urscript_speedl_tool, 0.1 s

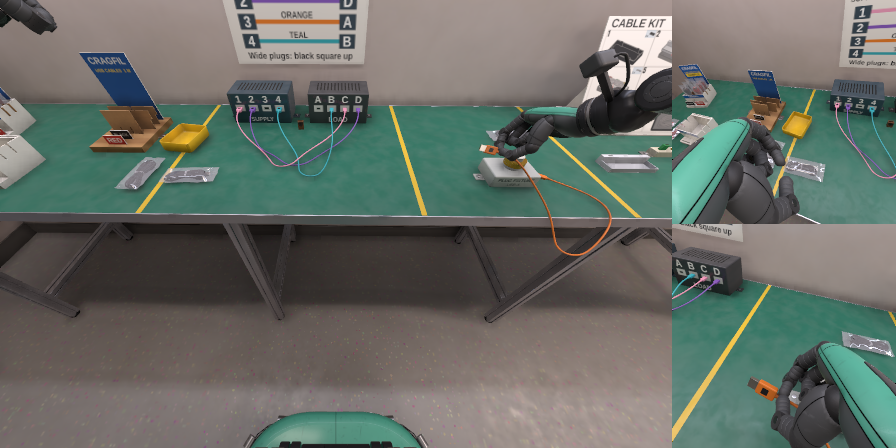R 343 288 441, -47 88 4, 10 1 99, 0, tips 18 39 107, 20 50 109, 7 45 63, -10 43 56, -22 42 51. L -329 68 355, 33 91 26, 63 -1 -78, 4, tips 17 -33 107, 18 -61 107, 6 -43 74, -10 -40 66, -22 -39 59. Base. Head 0 35. Camera 390, 0 76 65, 100 0 0

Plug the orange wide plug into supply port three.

speedl(in_tool([0.000, 0.000, 0.000, 0.00, 0.00, 0.00]), a=5) # right
rq_move(255) # right
set_thumb([0.000, 0.000, 0.000]) # right
set_index([0.000, 0.000, 0.000]) # right
set_middle([0.000, 0.000, 0.000]) # right
set_ring([0.000, 0.000, 0.000]) # right
set_little([0.000, 0.000, 0.000]) # right
speedl(in_tool([0.000, 0.000, 0.000, 0.00, 0.00, 0.00]), a=5) # left
rq_move(243) # left
set_thumb([0.000, 0.000, 0.000]) # left
set_index([0.000, 0.000, 0.000]) # left
set_middle([0.000, 0.000, 0.000]) # left
set_ring([0.000, 0.000, 0.000]) # left
set_little([0.000, 0.000, 0.000]) # left
set_base([0.010, 0.041, 0.00])
set_head([0.00, 0.00])
